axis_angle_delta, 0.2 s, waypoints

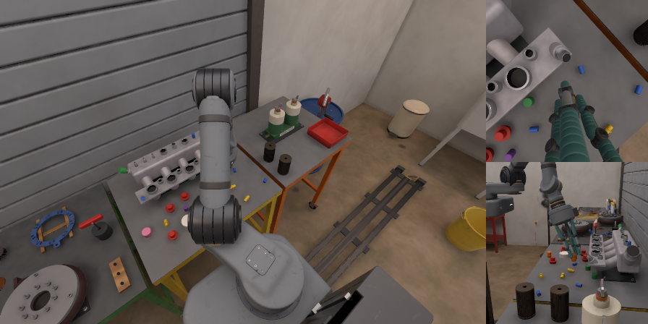R 553 -198 961, 36 -19 -91, 0 -98 20, 27. Base. Camera 1 121 1717, 52 -40 -76, -61 -79 0

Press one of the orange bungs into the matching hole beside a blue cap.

position: 1.9 2.1 3.8; rotation: 0.00 0.00 1.00 1.0; gripper: 0.1
base: 0.0 0.0 0.0
